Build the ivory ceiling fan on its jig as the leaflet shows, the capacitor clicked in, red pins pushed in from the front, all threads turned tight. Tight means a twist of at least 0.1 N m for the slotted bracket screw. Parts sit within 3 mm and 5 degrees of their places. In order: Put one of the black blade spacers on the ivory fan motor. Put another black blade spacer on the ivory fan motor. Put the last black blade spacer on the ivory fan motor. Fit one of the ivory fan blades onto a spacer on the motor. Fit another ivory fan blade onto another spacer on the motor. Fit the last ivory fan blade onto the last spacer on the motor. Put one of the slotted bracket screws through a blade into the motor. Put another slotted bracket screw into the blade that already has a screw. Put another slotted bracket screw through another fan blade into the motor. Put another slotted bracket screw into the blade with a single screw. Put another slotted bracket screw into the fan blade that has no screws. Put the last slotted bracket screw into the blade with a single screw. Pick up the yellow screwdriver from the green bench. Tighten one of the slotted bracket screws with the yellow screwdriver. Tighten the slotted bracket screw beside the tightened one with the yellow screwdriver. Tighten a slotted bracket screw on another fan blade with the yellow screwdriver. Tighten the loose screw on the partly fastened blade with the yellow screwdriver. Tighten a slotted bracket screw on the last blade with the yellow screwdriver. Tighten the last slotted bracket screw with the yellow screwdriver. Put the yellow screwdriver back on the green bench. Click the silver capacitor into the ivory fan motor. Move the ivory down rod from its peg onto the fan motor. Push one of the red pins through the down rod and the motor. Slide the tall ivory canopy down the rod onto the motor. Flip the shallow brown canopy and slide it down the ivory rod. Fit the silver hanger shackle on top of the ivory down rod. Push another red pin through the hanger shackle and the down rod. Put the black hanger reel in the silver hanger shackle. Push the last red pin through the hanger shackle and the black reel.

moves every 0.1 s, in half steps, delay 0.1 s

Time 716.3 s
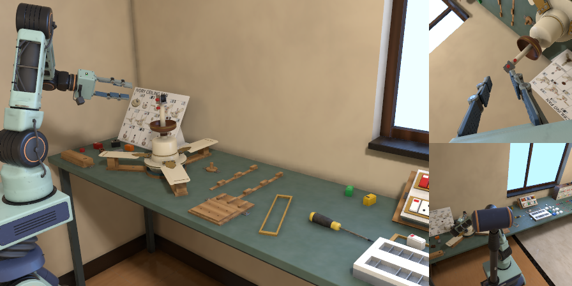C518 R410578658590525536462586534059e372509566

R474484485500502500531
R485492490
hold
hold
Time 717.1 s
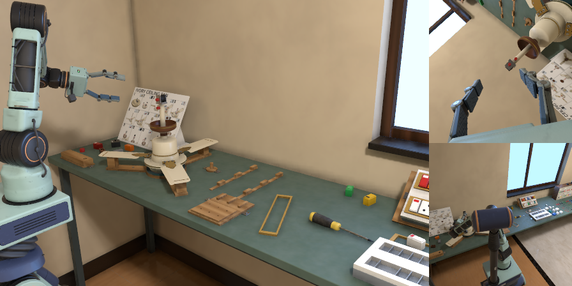C518 R406576656590525535463586534090e370508565

hold
hold
hold
hold
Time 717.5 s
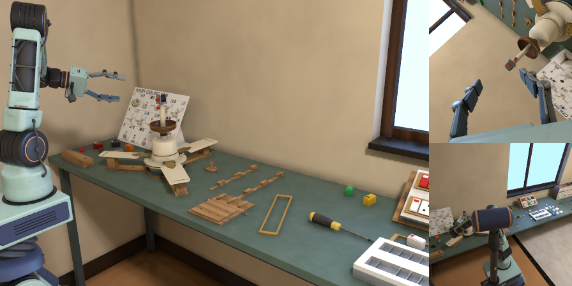C518 R406576656590525535463586534090e370508565

done
